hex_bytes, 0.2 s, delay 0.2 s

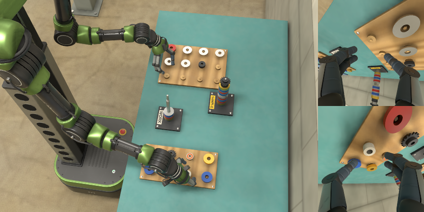R 34 1541 527, 29 88 37, -58 -14 80, 62, tips 0 -40 146, 12 39 147, -12 39 147. L -50 1533 1069, 25 87 -43, 72 14 69, 62, tips 0 40 146, 12 -39 146, -12 -39 147. Base. Camera 1604, -5 87 48, 100 6 0

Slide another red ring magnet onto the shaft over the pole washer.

8008008008008008008138008008008008008008008008009129E27617BA7E57A9827800800800800800800800800800800800800
